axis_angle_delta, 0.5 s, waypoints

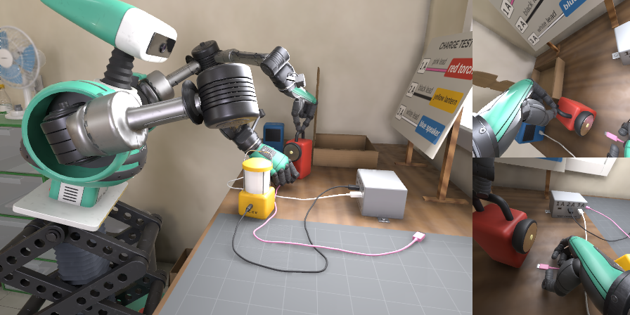R 547 43 11, 29 35 -89, 75 -66 -2, 13, tips 17 27 107, 17 67 108, 6 44 74, -10 41 66, -22 40 59. L 614 117 156, -4 20 -98, -94 -33 -3, 0, tips 13 -40 124, 17 -53 125, 7 -44 68, -10 -41 61, -21 -40 55. Base. Camera 363 -823 351, 5 95 -29, 100 -6 -1

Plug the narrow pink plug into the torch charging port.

right position: 0.5 0.9 -1.4; rotation: -0.01 0.00 1.00 11.8; gripper: 1.4; thumb: 0.0 0.0 -0.1; index: -0.1 0.1 0.1; middle: 0.0 0.0 0.0; ring: 0.0 0.0 0.0; little: 0.0 0.0 0.0
left position: -0.2 0.0 -1.2; rotation: -0.29 0.91 -0.30 1.6; thumb: 0.3 -0.3 -0.1; index: 0.0 0.2 -0.1; middle: 0.0 0.1 0.2; ring: 0.0 0.0 0.1; little: 0.0 0.0 0.2
base: 0.0 0.0 0.0
